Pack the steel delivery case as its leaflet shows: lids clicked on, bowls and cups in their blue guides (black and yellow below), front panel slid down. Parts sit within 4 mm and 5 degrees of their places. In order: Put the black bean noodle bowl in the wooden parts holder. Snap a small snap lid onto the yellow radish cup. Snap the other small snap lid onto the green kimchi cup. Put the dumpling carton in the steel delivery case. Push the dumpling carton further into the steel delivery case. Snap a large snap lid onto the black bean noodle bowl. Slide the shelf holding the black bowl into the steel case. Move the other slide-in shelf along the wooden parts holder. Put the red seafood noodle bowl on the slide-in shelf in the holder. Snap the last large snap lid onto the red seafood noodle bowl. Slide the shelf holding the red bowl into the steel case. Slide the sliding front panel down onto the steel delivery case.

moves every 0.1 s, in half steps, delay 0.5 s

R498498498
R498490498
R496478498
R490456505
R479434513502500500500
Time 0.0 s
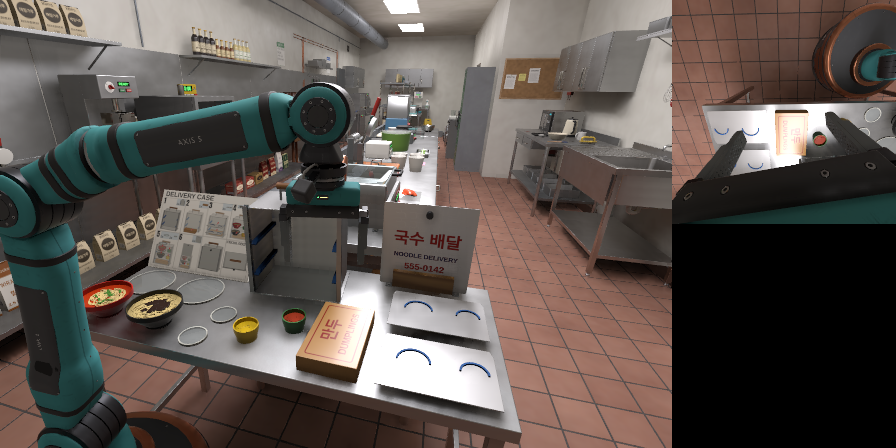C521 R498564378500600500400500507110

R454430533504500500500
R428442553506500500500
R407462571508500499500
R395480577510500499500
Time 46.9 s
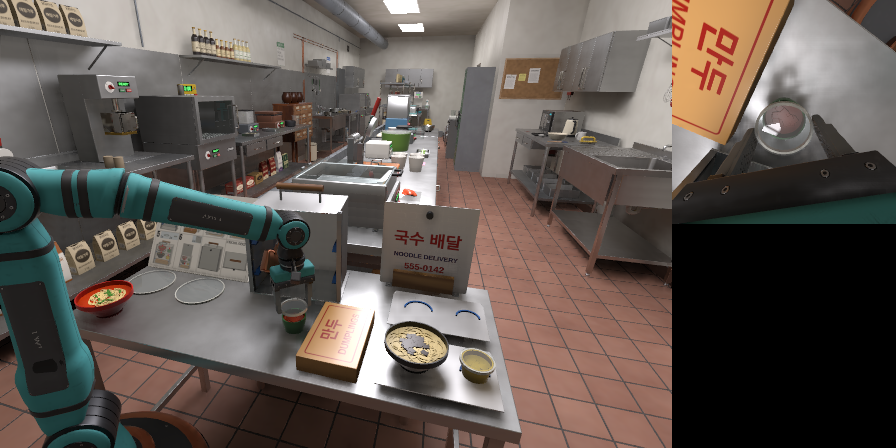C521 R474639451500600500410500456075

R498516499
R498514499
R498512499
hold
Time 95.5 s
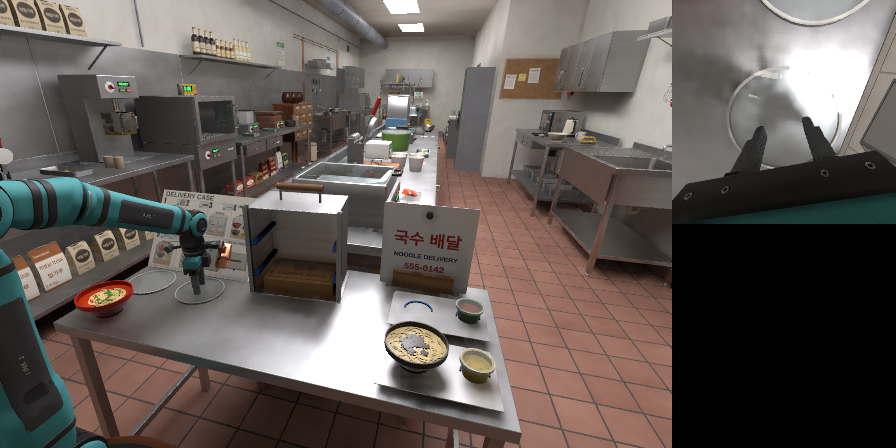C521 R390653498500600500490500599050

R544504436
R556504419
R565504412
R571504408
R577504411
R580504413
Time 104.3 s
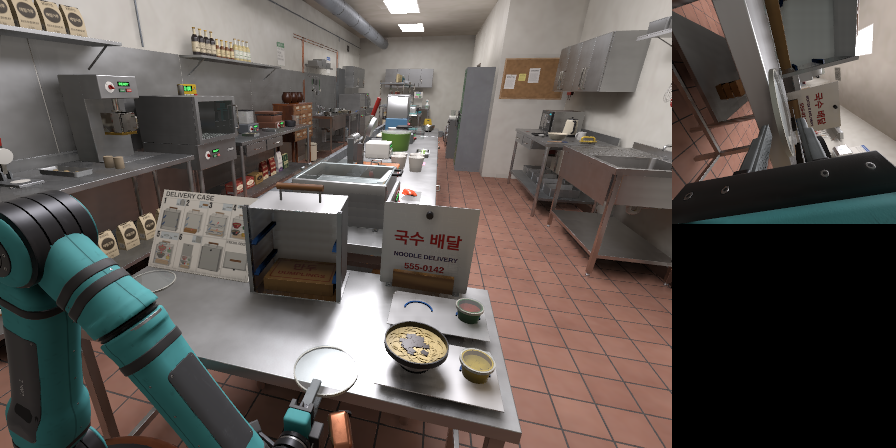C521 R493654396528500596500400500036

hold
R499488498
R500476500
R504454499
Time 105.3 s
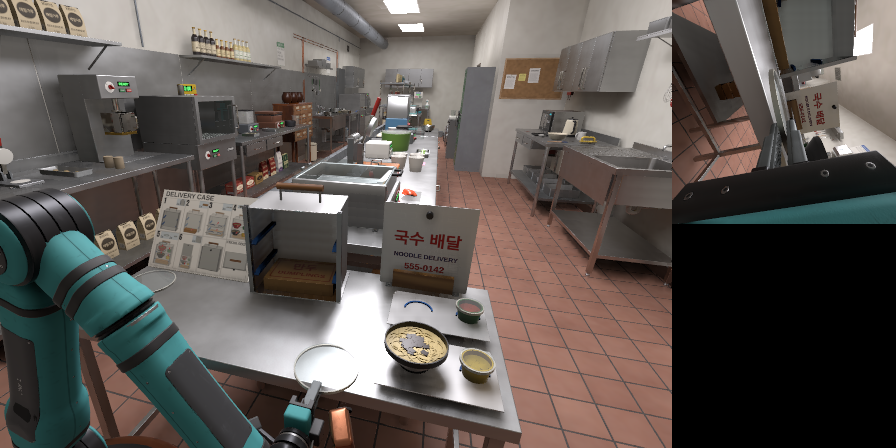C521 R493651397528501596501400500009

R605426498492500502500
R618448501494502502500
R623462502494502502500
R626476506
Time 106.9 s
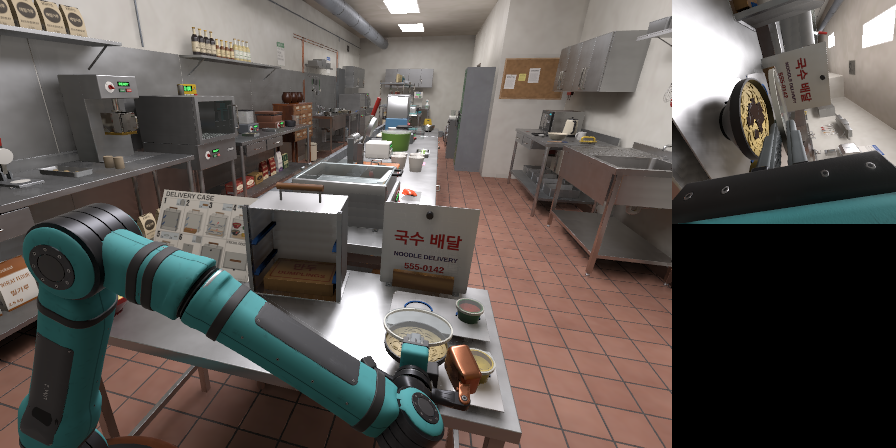C521 R546622399527512595503401512009

R499526504
R499524502
R498520501500500500500
hold
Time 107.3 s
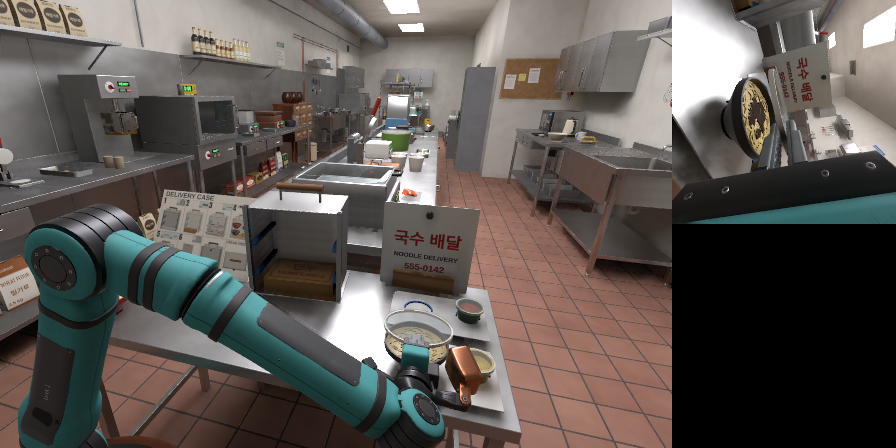C521 R546622399527512595503401512009

R498504499
hold
hold
hold
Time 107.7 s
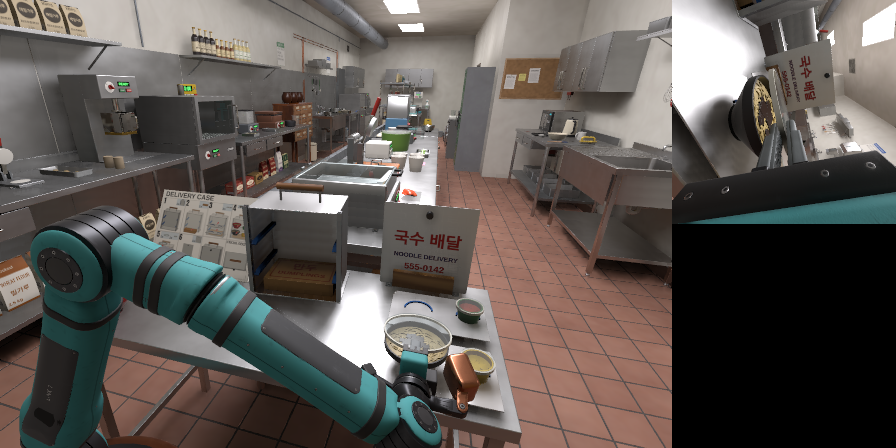C521 R547627400528512595504401511009

R498492499500500500510
R497490497498500499500
R496490491
R495494483
R492496473
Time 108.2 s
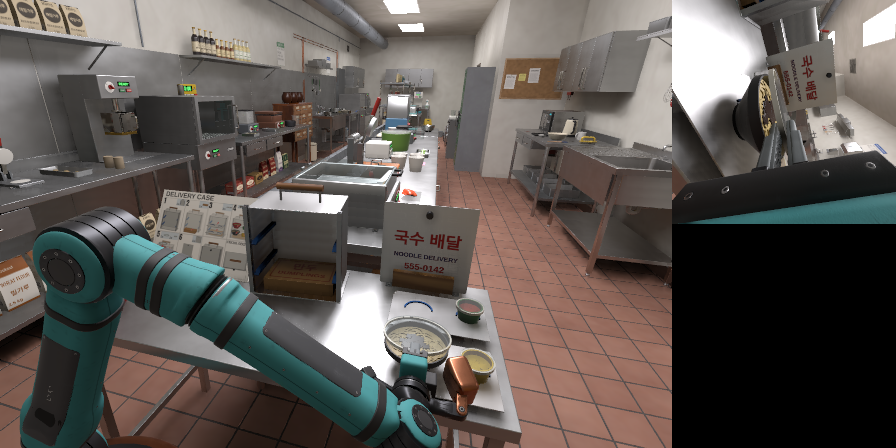C521 R547628400528512595504401511009

R490496467
R487496464
R487496462
R488498466
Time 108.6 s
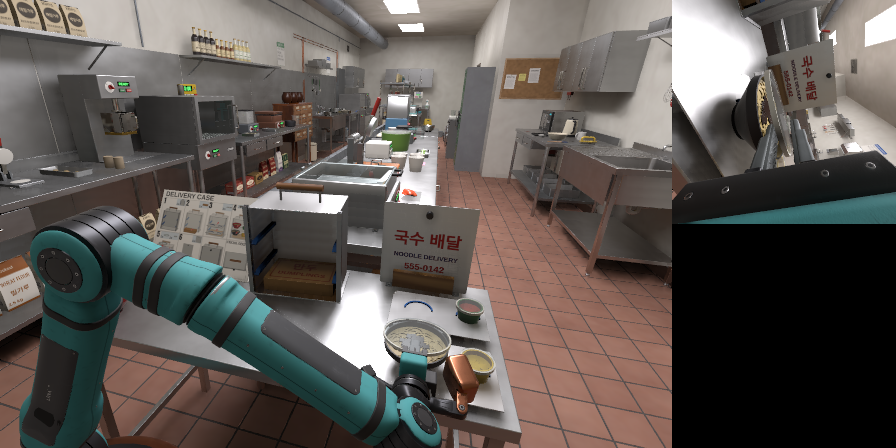C521 R546627399528513595503401512019

R490498472
hold
hold
hold
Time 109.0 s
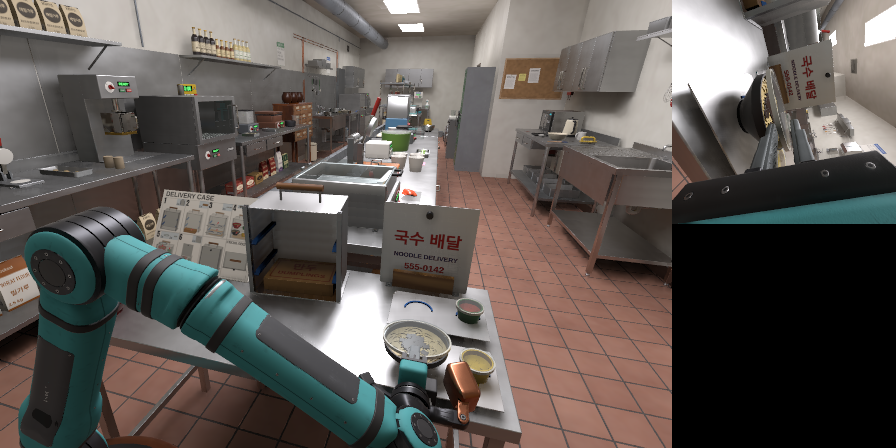C521 R545627394528513595503401512019

hold
R499488496500498500481
R499478496
R501464502498500501500
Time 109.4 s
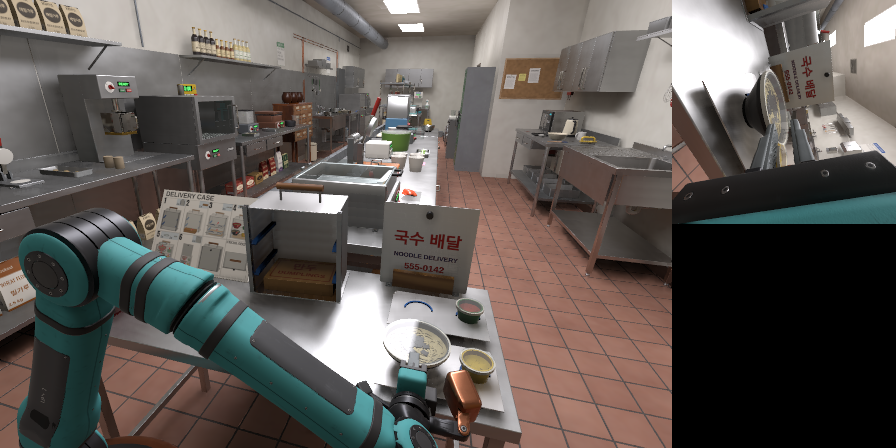C521 R544627390528513595503401512019

R503460512494500502500
R508474535485500504500
R514494558475500507500
R523512583467500509500
R527522594463500510500
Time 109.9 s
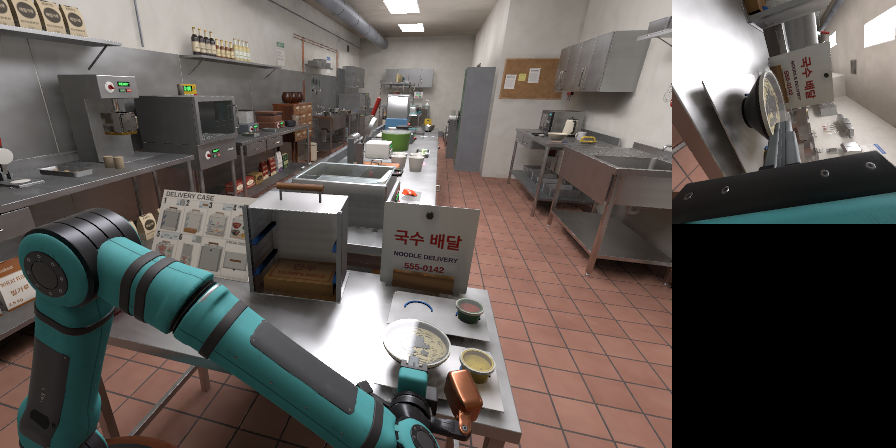C521 R544626389527513595503401512000

R525524589465500509500
R519522574471502509500
R512522549479502506500
R506526528
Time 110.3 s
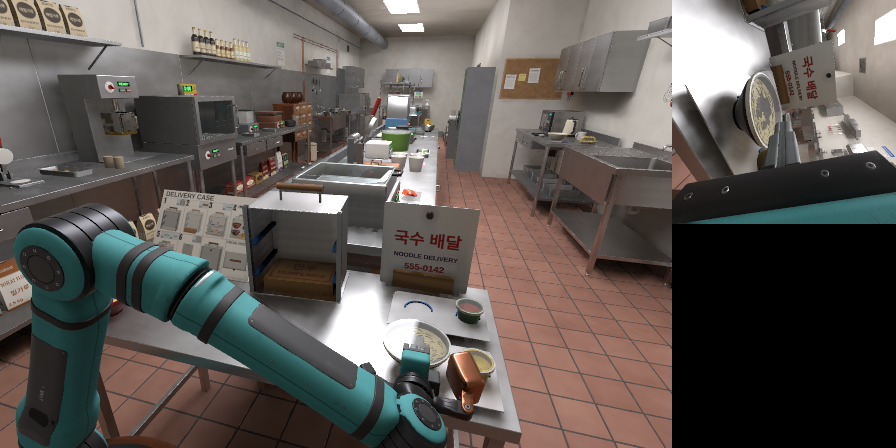C521 R545622394527520594506402520000

R504526511494500501500
R500526503
R497520499
R497520499
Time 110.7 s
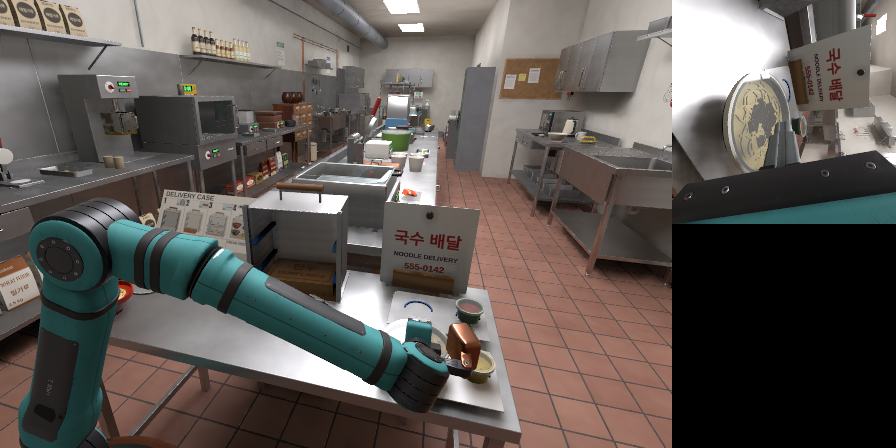C521 R550626409524540588511408539000

hold
hold
hold
R498504498
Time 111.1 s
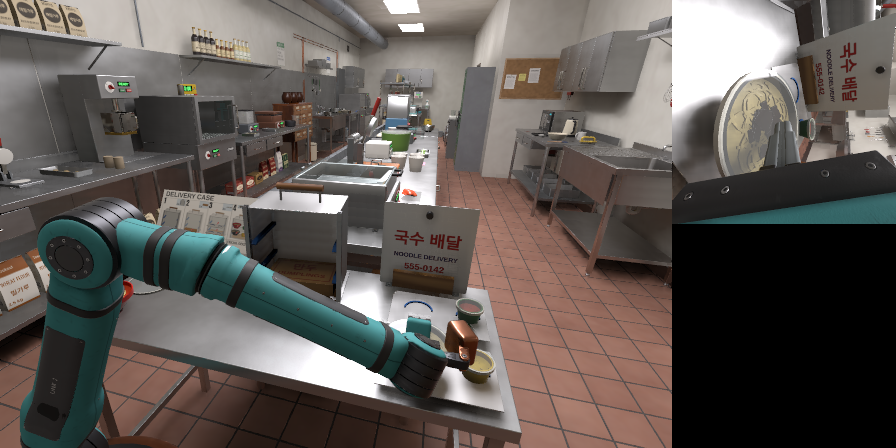C521 R551631413524545586512411543000

R498492496
R498472486498500502500
R498456475
R499454458504500498500
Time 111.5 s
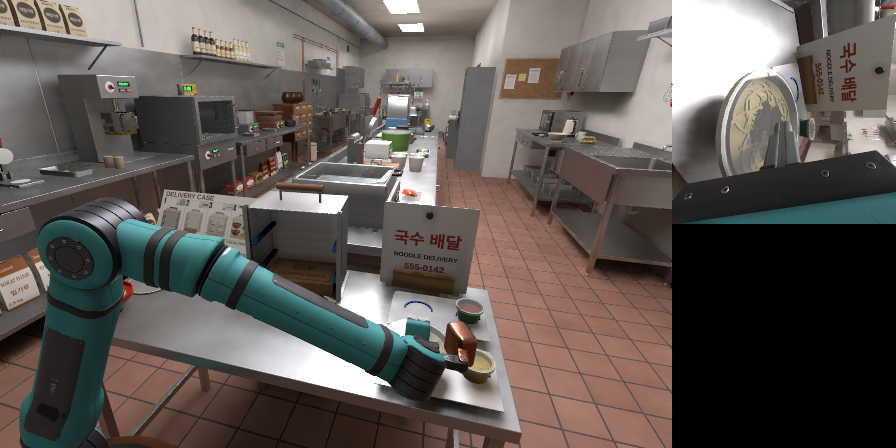C521 R551631413525544586511410542000

R500464442508500497514
R503482418514500497500
R492496400519500493500
R506522396529500492500
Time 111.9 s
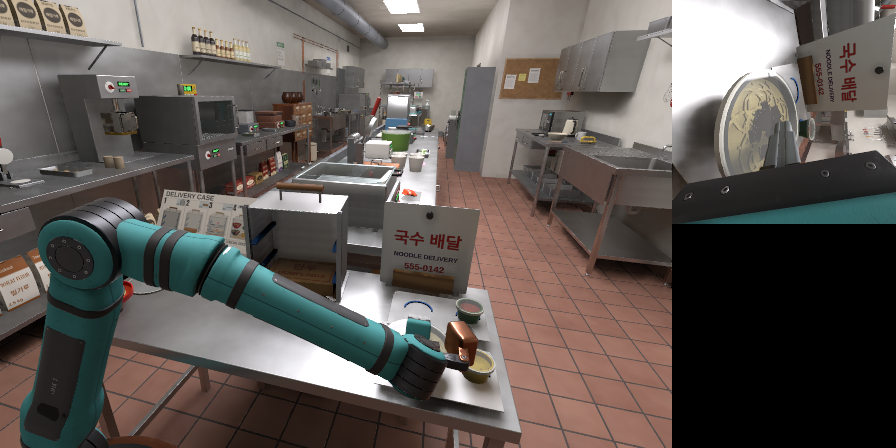C521 R551630413524545586512410543000

R508548407535500488500
R508572427537500489500
R504578448533500490500
R502564468525500493500
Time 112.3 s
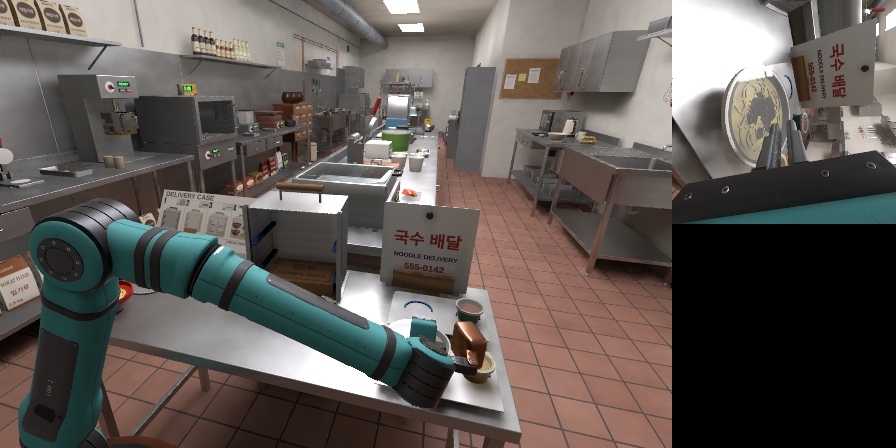C521 R551624404525541588512409540014

R499546482517500495500
R498522492
R499510496
R498500499
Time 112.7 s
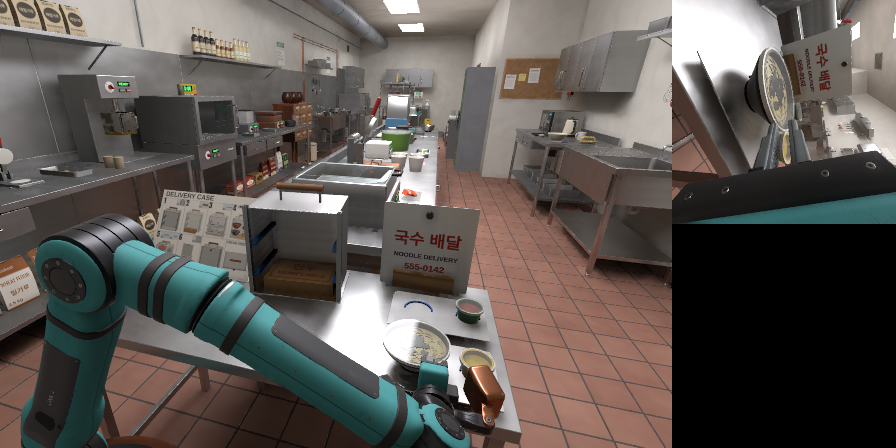C521 R553631388527523593507403523014

hold
hold
R498506501504500499500
R499518502508500498500
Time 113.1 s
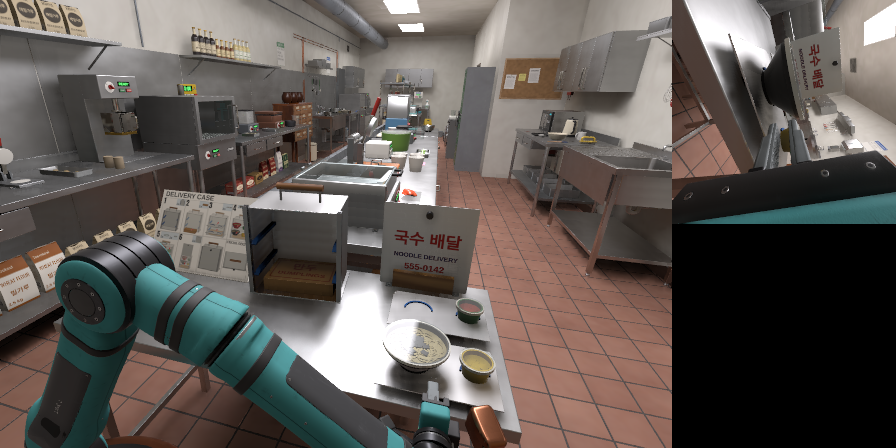C521 R553640384527511596503401511014

R500536506514500496500
R503544512517500493500
R507538527515500494500
R510522543
R514508556
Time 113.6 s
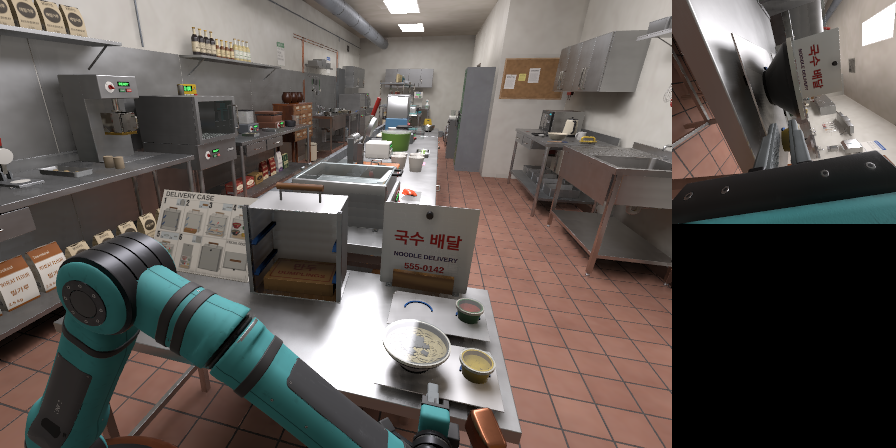C521 R553641384527510596503400509014

R516500562
R514498556
R512498549
R508498535
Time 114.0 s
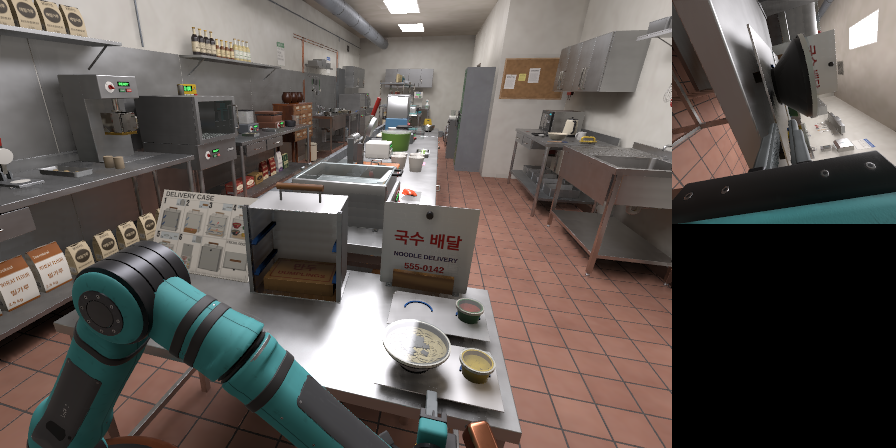C521 R554648386527501596500400501014

R506496527
R503496518
hold
hold
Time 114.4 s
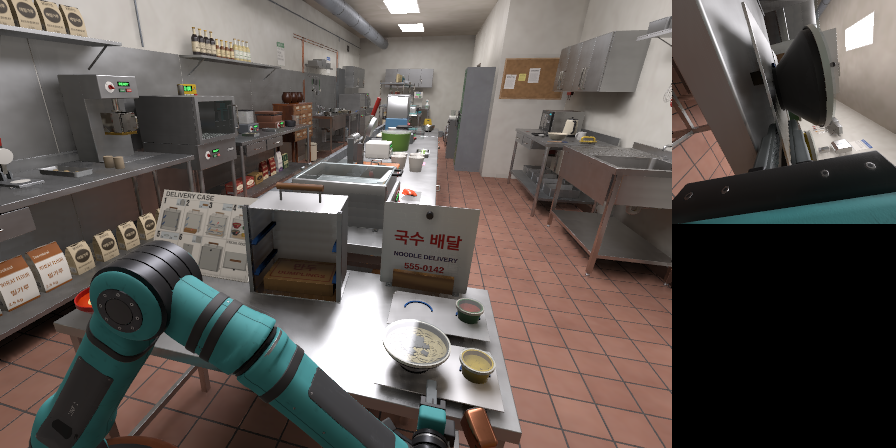C521 R556649395527500596500400500014

hold
R498498499500500500486
hold
hold
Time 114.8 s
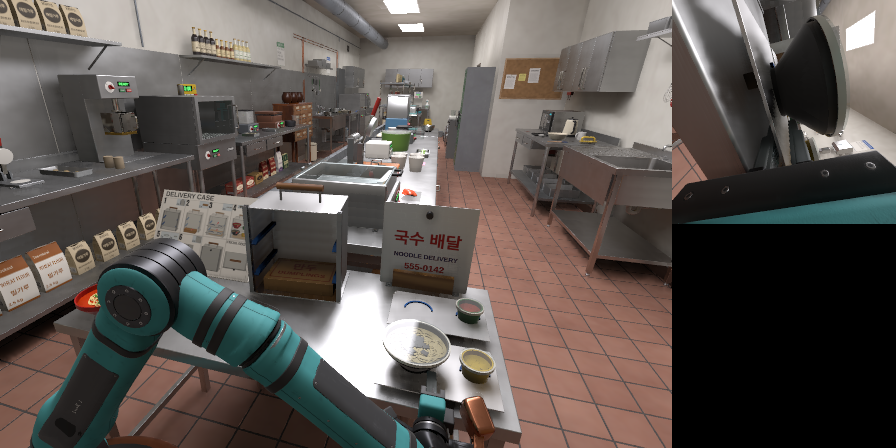C521 R558649401527500596500400500014

hold
hold
hold
hold
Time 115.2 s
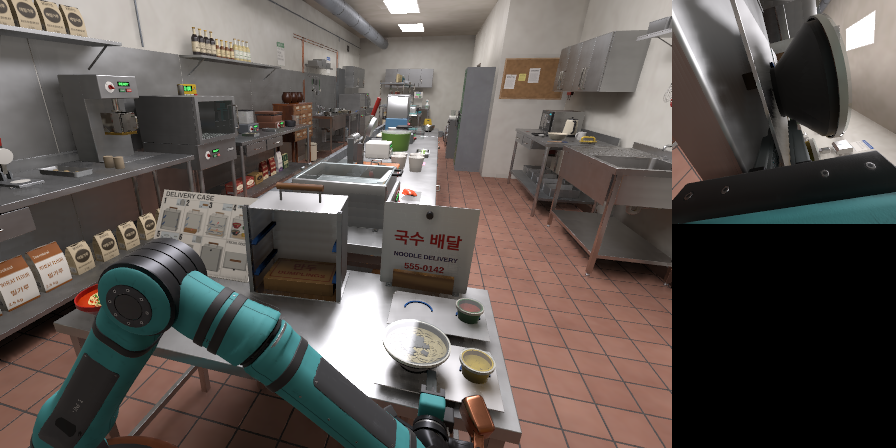C521 R558650401527500596500400500003

R499492498
R499490498
hold
hold
hold
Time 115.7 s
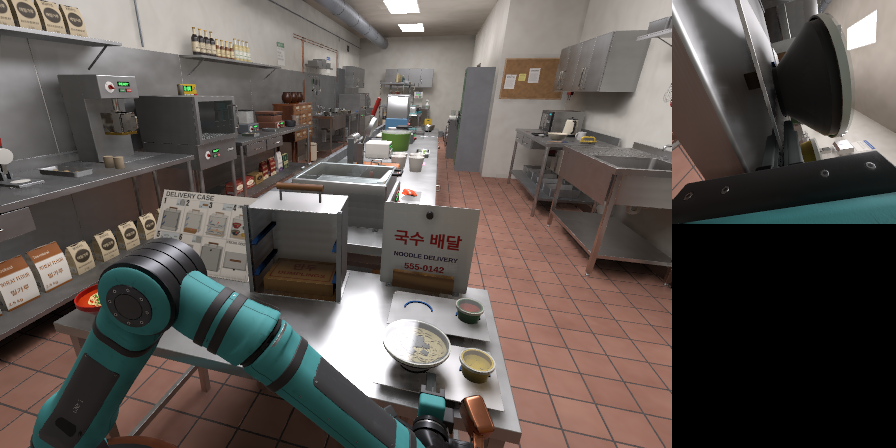C521 R558650401527501596500400501003

R498484499
R496476499
R488466501
R478460504
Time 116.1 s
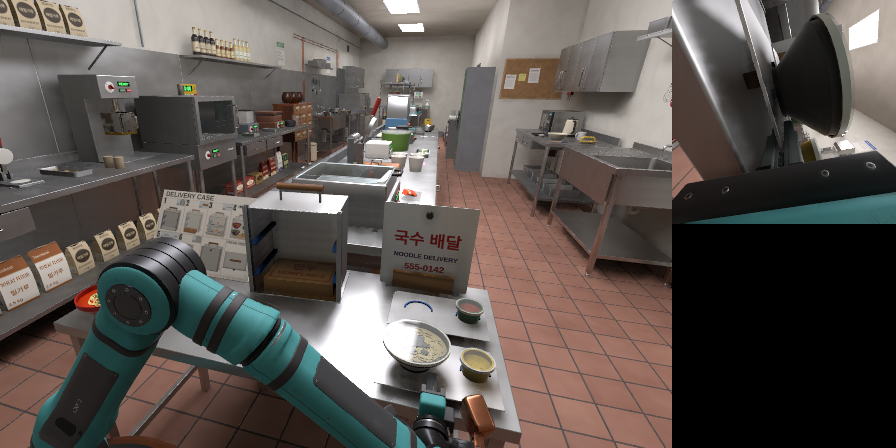C521 R558649401527502596500400502003

R461456509506500500500
R444456515
R421454523508498500500
R405456531
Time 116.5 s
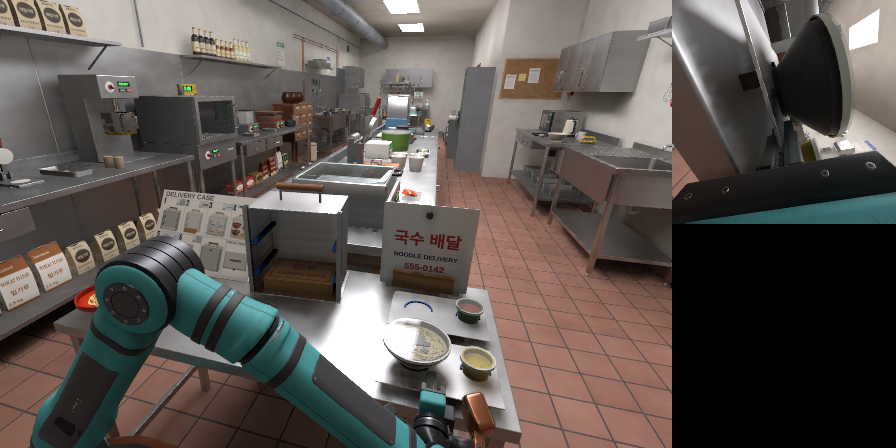C521 R558648401527502596500400502003

R395458540506498498500
R390460544504498499500
R387462549
R388464552504496499500
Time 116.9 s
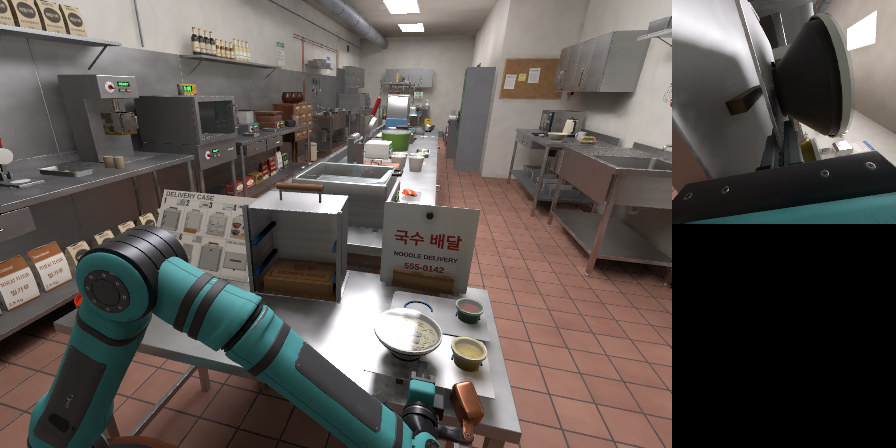C521 R551642403528501596500400501003

R387468556
R389472557
R390476559
R390478560506496498500
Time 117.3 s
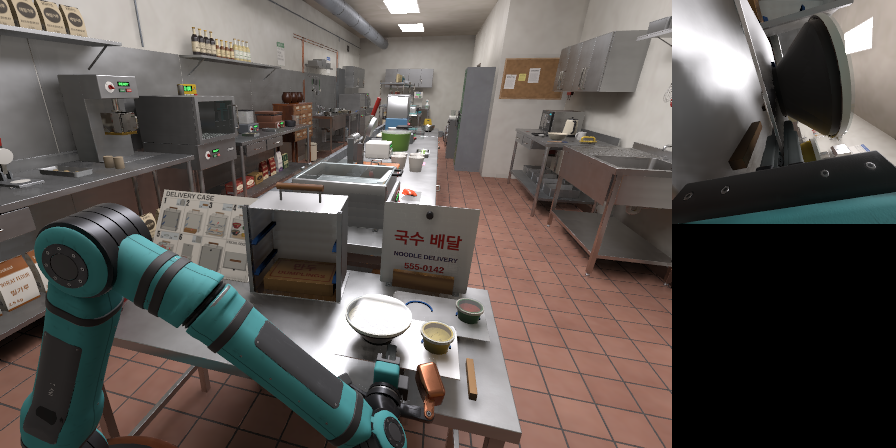C521 R534636410527500596500400500003

R389484563
R389488563
R388492563504496501500
R388496562
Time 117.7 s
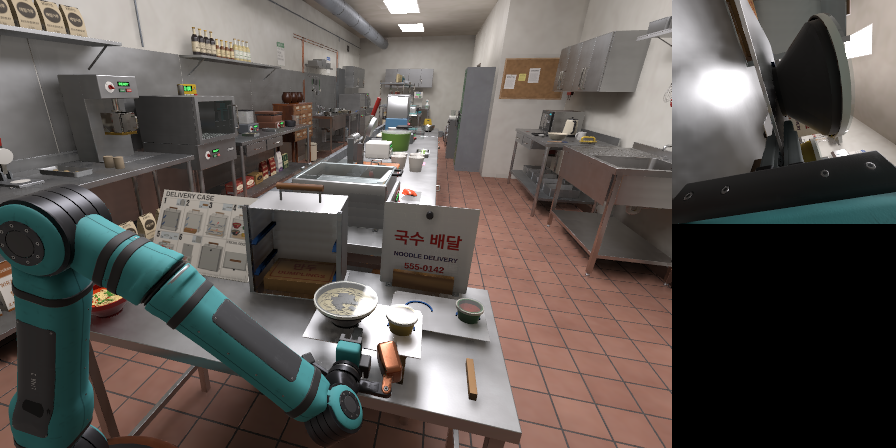C521 R515631420526500597500400500003

R390502561504494501500
R389506560
R392508556504494499500
R399508551
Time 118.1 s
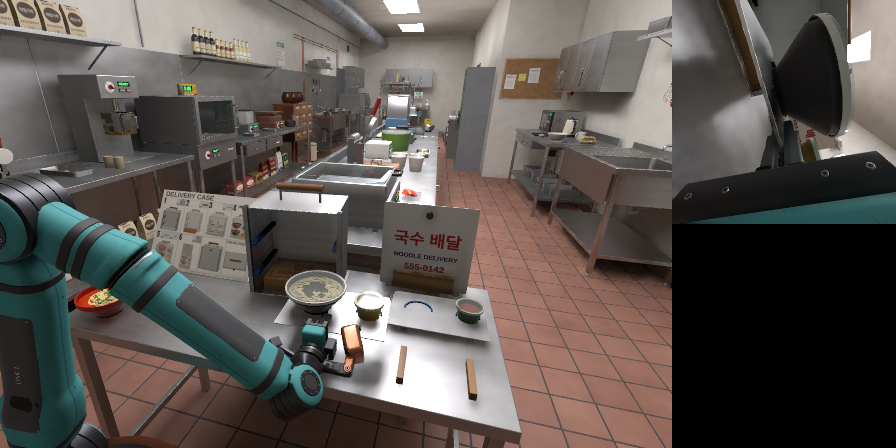C521 R496630431524500597499400500003

R411506542506494499500
R428506534
R448502523
R466500515504498499500
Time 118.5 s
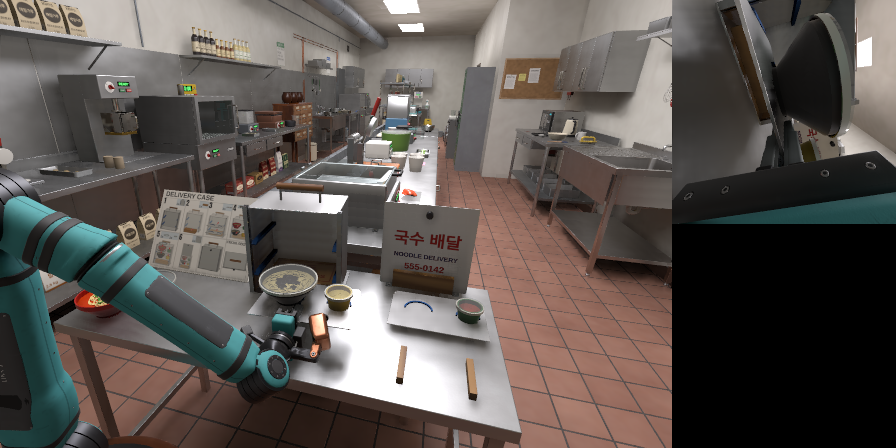C521 R475631443522500598500400500003

R481496506
hold
hold
hold
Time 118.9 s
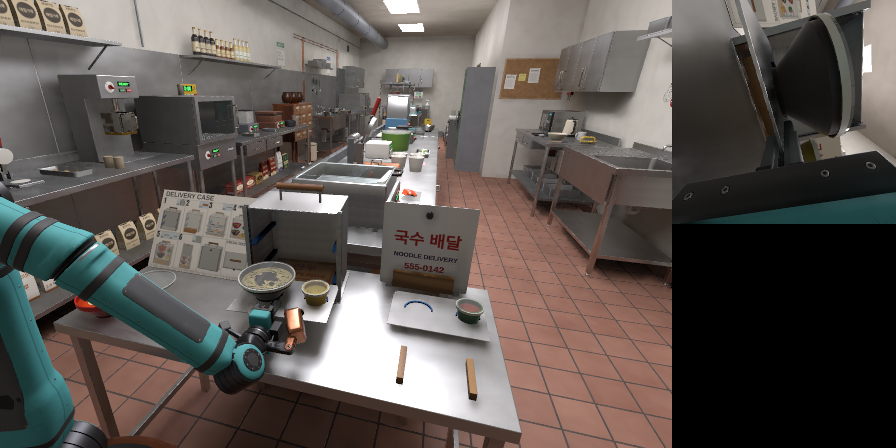C521 R463633449520499598500400499003

R499494506
R501496516504500501500
R504496532
R507496546502498502500
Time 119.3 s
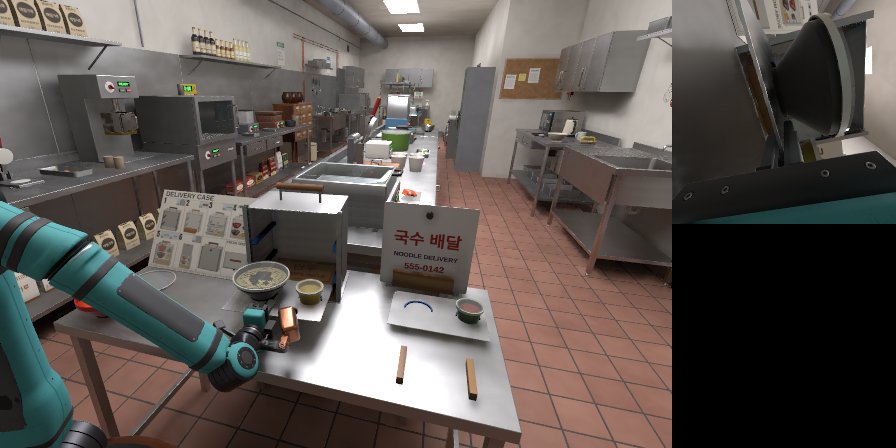C521 R460634451519499598499400500003

R508494553
R509494559
R509494561
R511494565
R512494571
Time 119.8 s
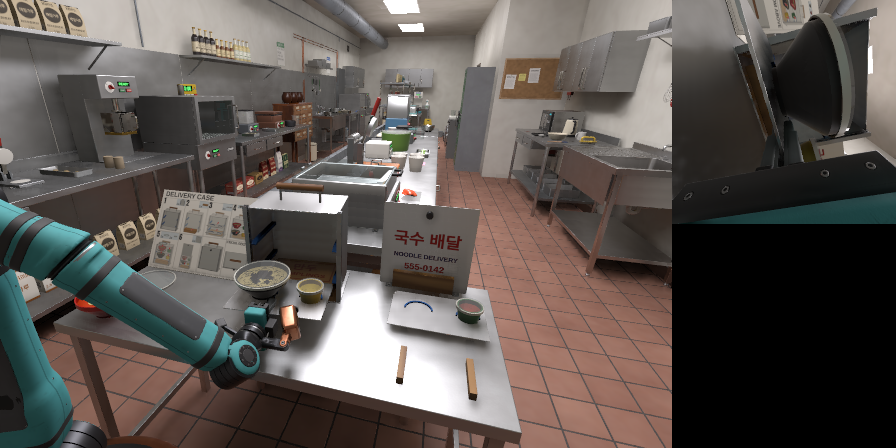C521 R460634453519500598500400500003

R514494581
R515494589
R517494595
R516492595
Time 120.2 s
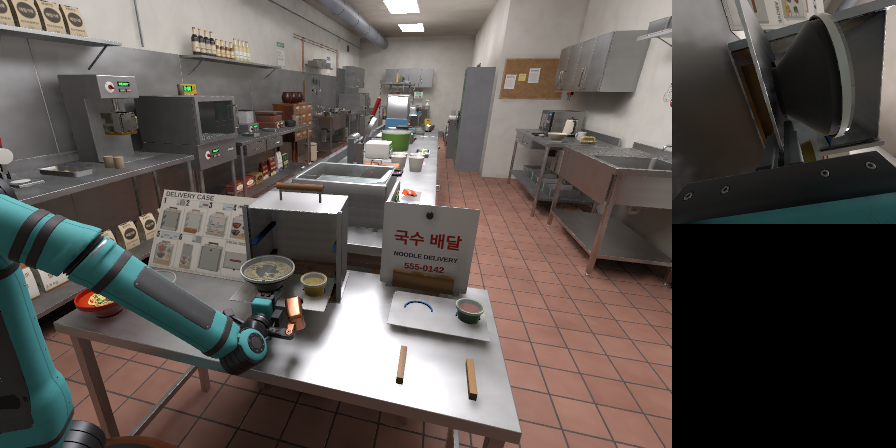C521 R462634463518501598501400500003

R516492593
R512492581
R510494569
R510492557
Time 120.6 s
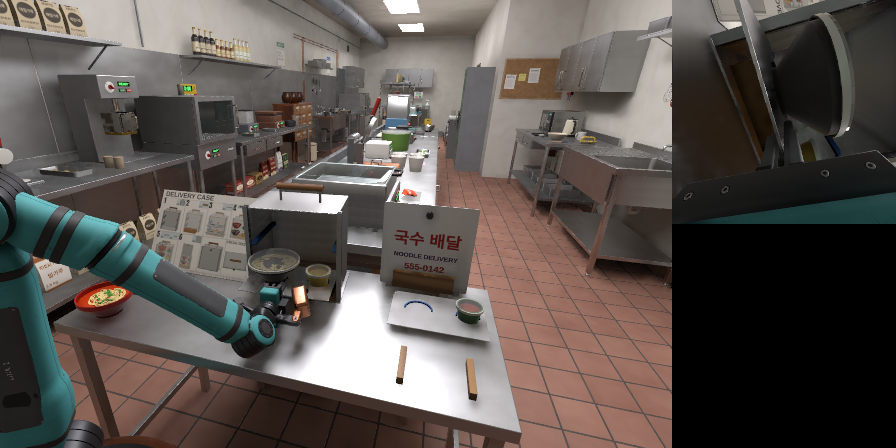C521 R465635477519501598501400501003

R508494549
R507494539
R506492532
R502492522
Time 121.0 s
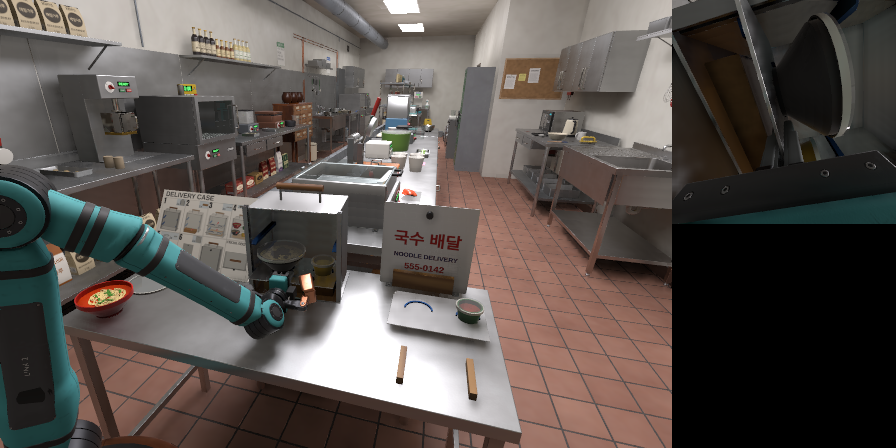C521 R468635493519501598501400501003

R501492516
hold
hold
R500494500
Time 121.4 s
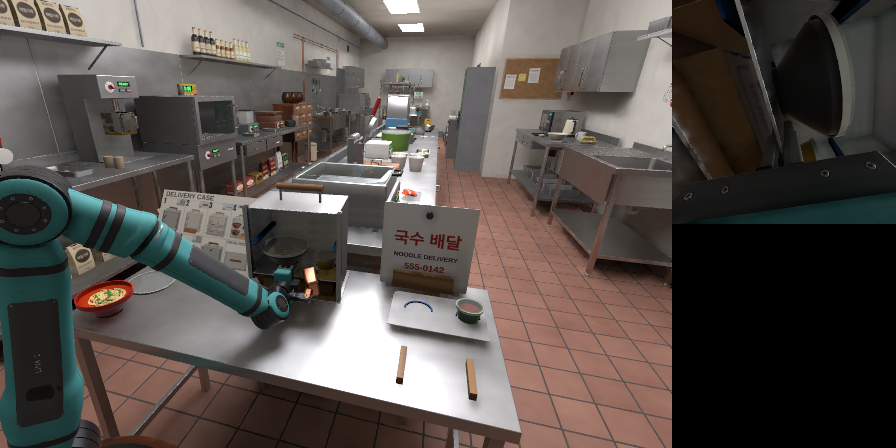C521 R470635502518500598500400500003

R499494496
R497496494
R497496494504500499500
R497496494
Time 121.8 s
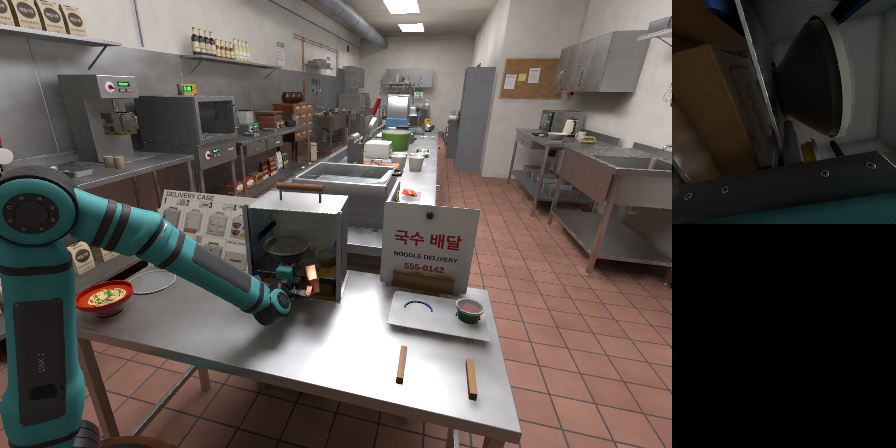C521 R470635505519501598500400500003

R499498496500500500512
hold
hold
hold
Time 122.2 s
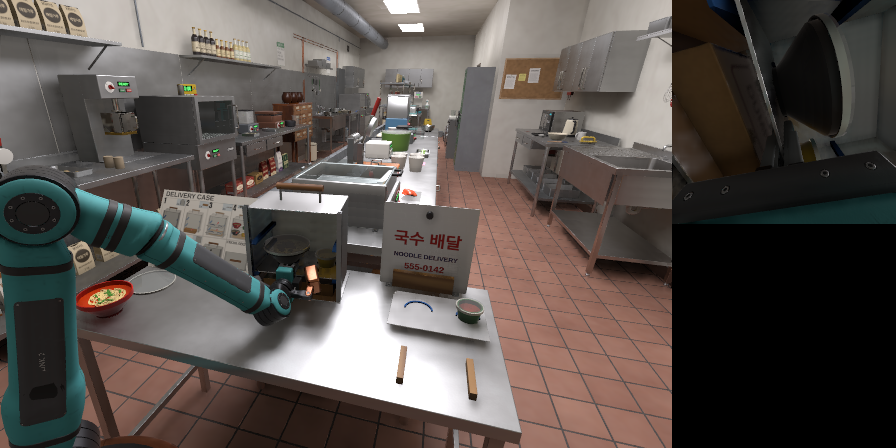C521 R470635505518500598500400500003

R497498496
R497498492
R496498487
R493498475
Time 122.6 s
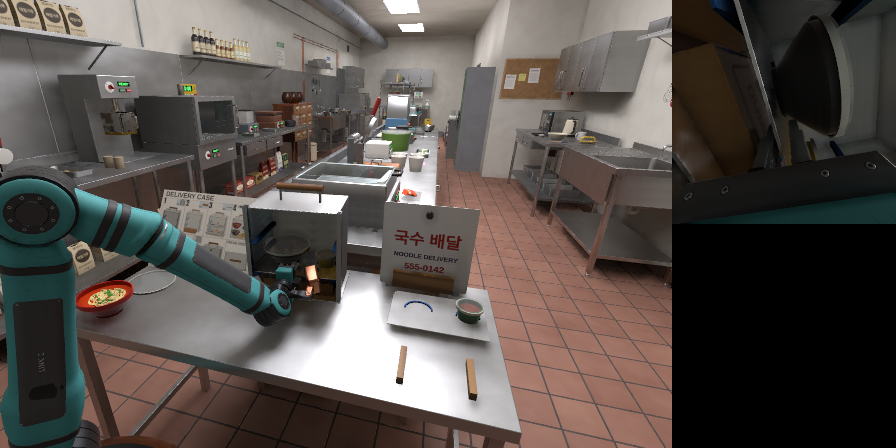C521 R470635505518500598500400500015

R491498461
R486496444
R483496430
R484496422
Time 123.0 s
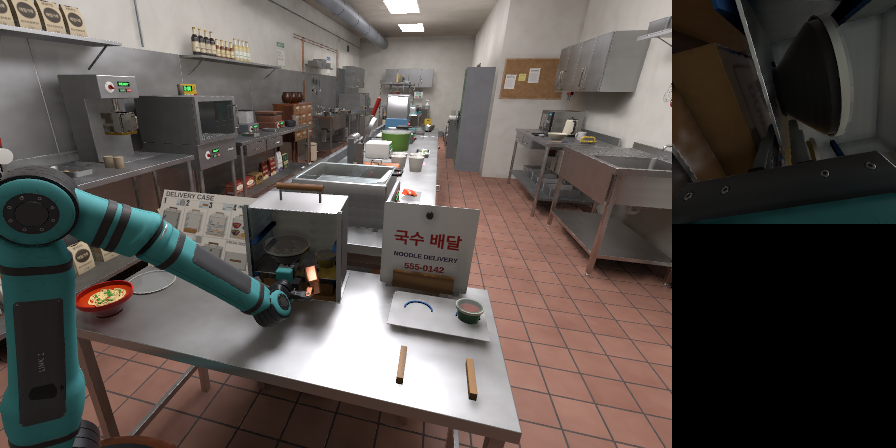C521 R470635504518500598500400500015

R484498422
R485498432
R488498443
R490496459
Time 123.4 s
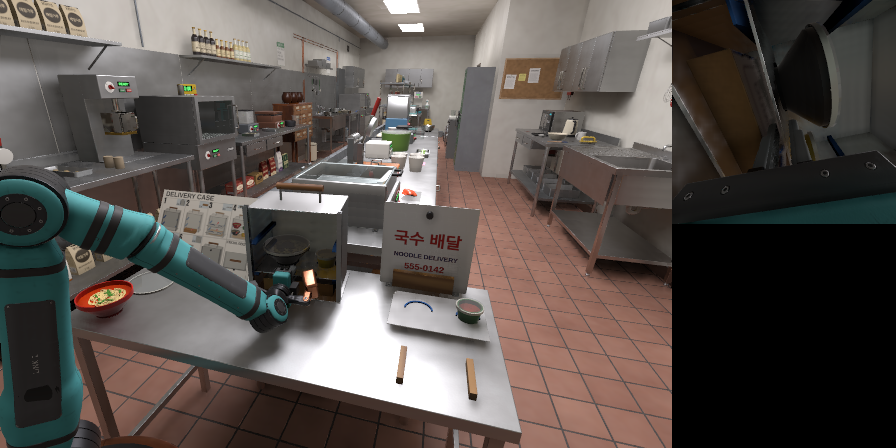C521 R469635497518500598500400500015

R493498473
R495496485
hold
hold
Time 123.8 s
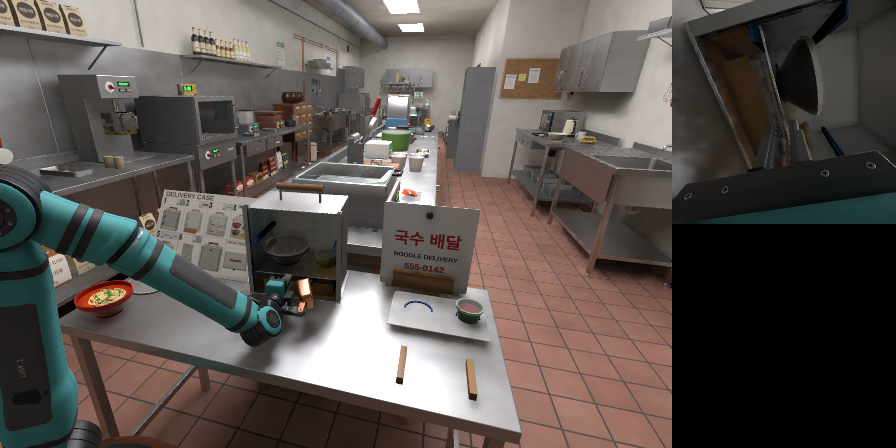C521 R466635485518500598500400500015

hold
hold
hold
R498498498
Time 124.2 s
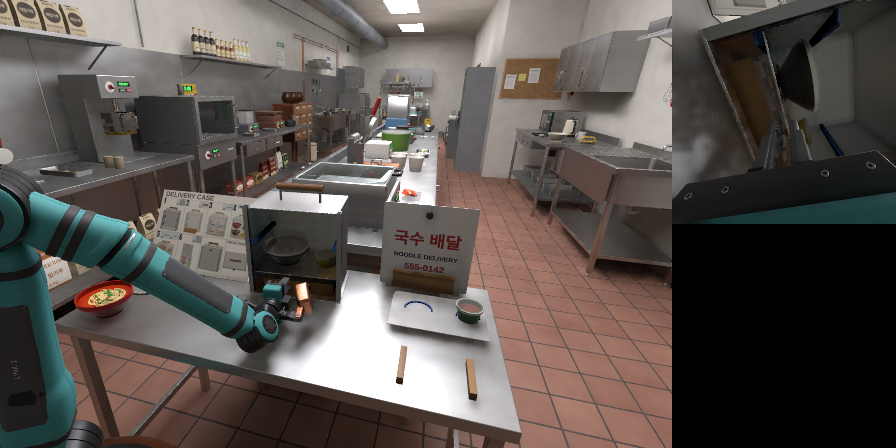C521 R466635480518500598500400500015

R498500498
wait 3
R498498488498498498500
R498496478495496497500
R506492466488490492500
R517486460479484488540
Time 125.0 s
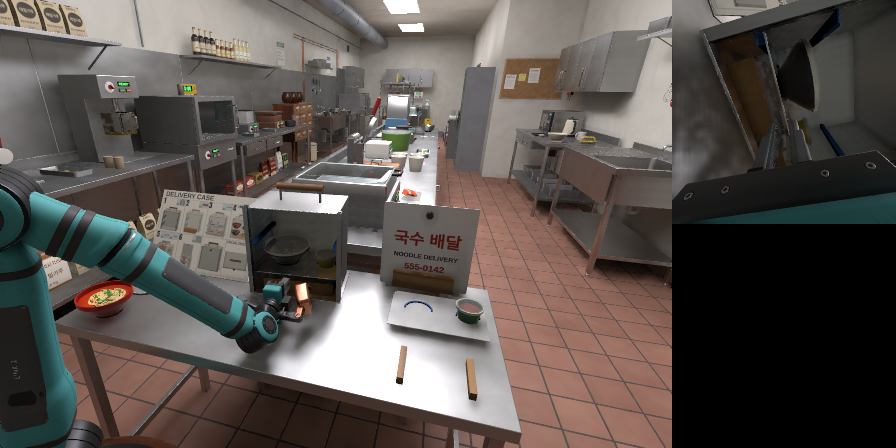C521 R465636480518500598500400500015

R534484456472478483540
R546482453468476481540
R557482455466474479540
R563482459465474478540
R570484465465472478524
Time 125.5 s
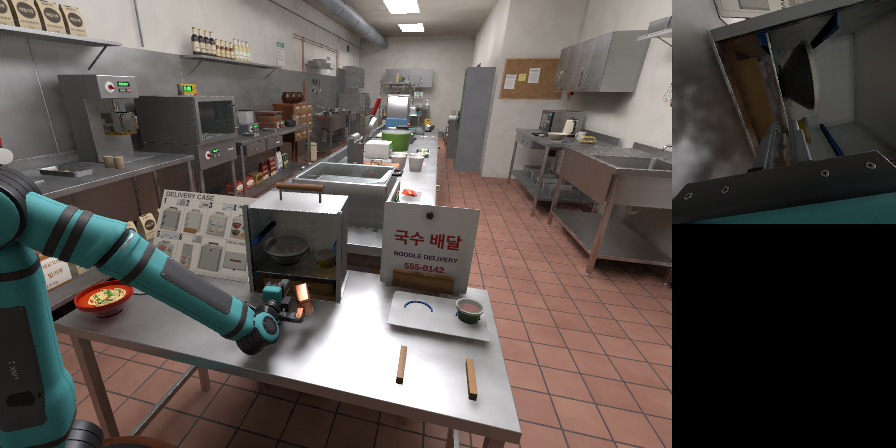C521 R466635477516502599498400503015

R574488471464472478500
R579492475466472479500
R582494479464472478500
R586496485465474479500
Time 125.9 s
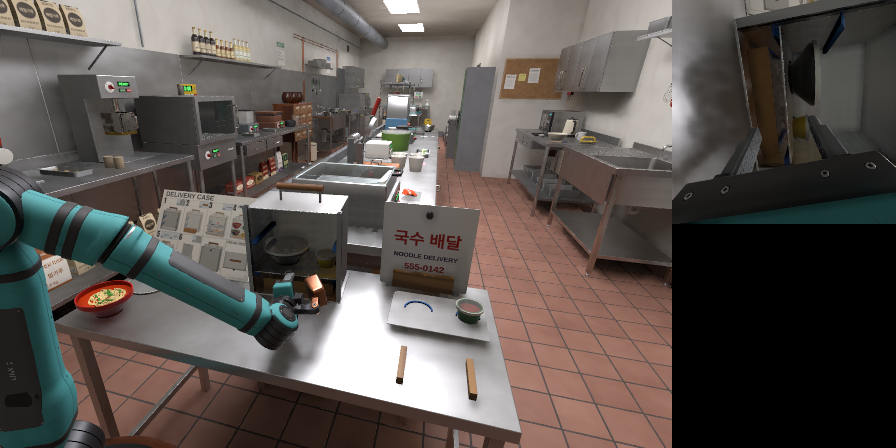C521 R473633470504518598486403519076

R590498487464474479500
R594498492466474479500
R596500495467472478500
R596502497467472479500
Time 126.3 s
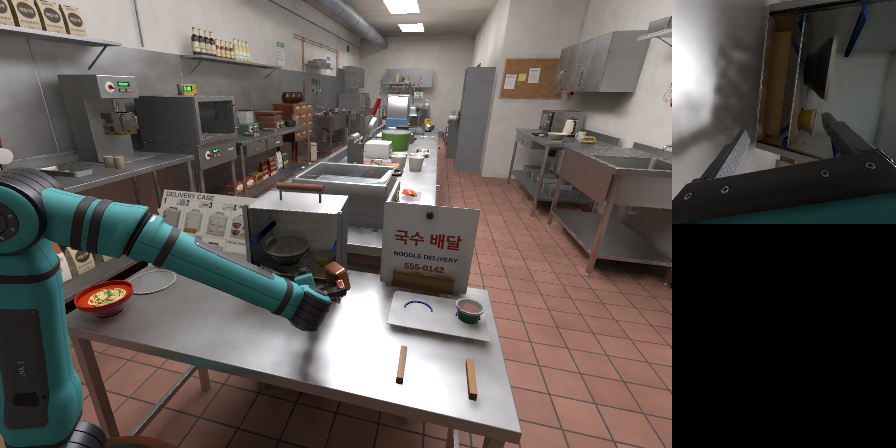C521 R485631465492539592469411535100

R598504500465472479500
R599504502465474477500
R601504502467474478500
R601504502465474477500
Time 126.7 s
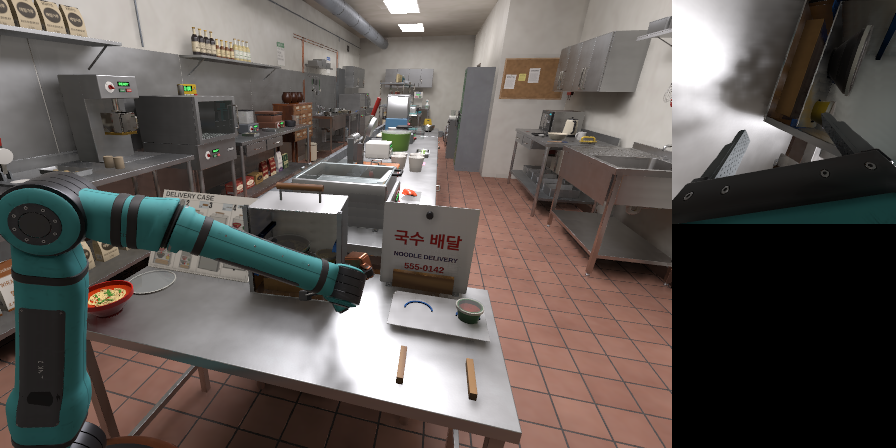C521 R501631463484559579453425546100

R603504504465472477500
R602504506465472478500
R602506505465472478500
R600508507465474478500
